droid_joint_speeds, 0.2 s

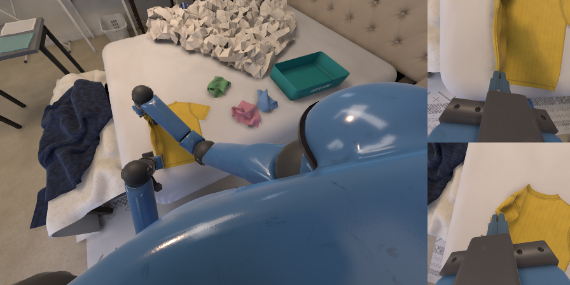R joints -26 37 82 -3 -87 5, 682 62 115, 50 18 -85, 34 -94 0, 3. L joints -24 -8 142 -6 -103 9, 414 92 90, 52 -12 -85, -21 -98 0, 3. Torso joints 468. Base. Camera 88 -29 691, 42 -22 -88, -45 -89 0

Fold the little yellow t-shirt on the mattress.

[-0.02, 0.03, -0.04, -0.01, 0.02, 0.02, 0.95, 0.03, -0.01, 0.01, 0.02, 0.00, -0.02, 0.95, 0.000, 0.000, 0.000, 0.00]
